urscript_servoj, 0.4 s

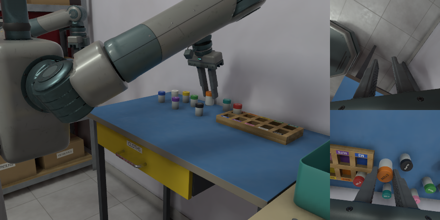R joints 125 29 -120 103 100 -66 67, 661 -147 882, 31 0 -95, -1 100 -1, 32. L joints 119 77 -94 123 109 -106 -2, 422 432 907, 0 0 -100, 77 64 0, 30. Torso joints 485. Base. Camera -170 -836 1155, 63 72 -30, 75 -66 1
servoj([2.1752, 0.5089, -2.0890, 1.7971, 1.7488, -1.1596, 1.1752]) # right
rq_move(190) # right
servoj([2.0783, 1.3457, -1.6413, 2.1445, 1.9031, -1.8569, -0.0334]) # left
rq_move(195) # left
set_torso([0.485])
set_base([0.000, 0.000, 0.0000])

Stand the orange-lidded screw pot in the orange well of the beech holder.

servoj([2.1719, 0.5822, -2.0973, 1.6310, 1.8013, -1.2028, 0.9330]) # right
rq_move(197) # right
servoj([2.0784, 1.3448, -1.6413, 2.1437, 1.9033, -1.8571, -0.0332]) # left
set_base([0.000, 0.000, 0.0001])
